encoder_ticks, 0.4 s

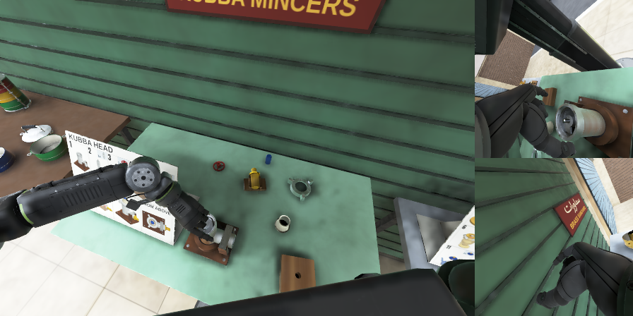R joints 64 137 -52 115 -130 44 -32, 307 -673 618, 94 -26 -23, -27 -96 0, 37, tips 13 5 105, 13 73 105, 5 37 63, -8 34 55, -18 33 50. L joints 61 50 -84 121 101 -63 -93, 325 68 173, 17 -27 -95, 85 53 0, 62, tips 14 5 101, 12 -103 96, 5 -37 62, -8 -34 55, -18 -33 50. Torso joints 825. Base. Head -8 52. Camera 127 -13 689, 61 -9 -79, -14 -99 0
2781,3602,1452,3355,569,2547,1679,37,13,5,105,13,73,105,5,37,63,-8,34,55,-18,33,50,2739,2612,1090,3426,3198,1329,992,62,14,5,101,12,-103,96,5,-37,62,-8,-34,55,-18,-33,50,825,0,0,2048,1955,2636

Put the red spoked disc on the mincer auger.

2779,3600,1452,3353,568,2547,1679,37,13,5,105,13,74,105,4,37,62,-8,34,55,-18,33,51,2710,2850,1144,3473,3318,1272,793,41,13,-3,104,13,-76,106,5,-37,62,-8,-34,55,-18,-33,50,825,0,0,2048,1955,2636
